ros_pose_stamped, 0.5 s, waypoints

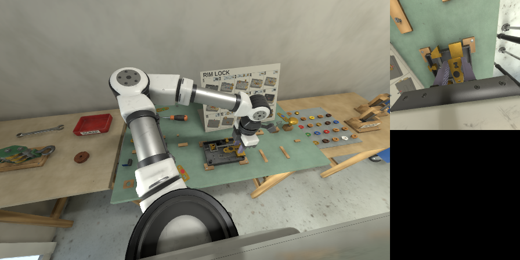R 520 -257 62, 0 -1 -100, -100 -1 0, 30. Base. Head -10 50. Camera 246 -13 550, 63 -11 -76, -17 -99 0
pose: {position: {x: 0.5203, y: -0.2569, z: 0.0625}, orientation: {x: 0.710, y: -0.704, z: 0.003, w: 0.002}}
gripper: {position: 0.0300}
base: {forward: 0.0000, left: 0.0000, turn_left: 0.000}
head: {pan: -0.173, tilt: 0.871}

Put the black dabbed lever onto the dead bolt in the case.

pose: {position: {x: 0.5171, y: -0.2390, z: 0.0456}, orientation: {x: 0.709, y: -0.705, z: 0.001, w: 0.003}}
gripper: {position: 0.0000}
head: {pan: -0.174, tilt: 0.871}
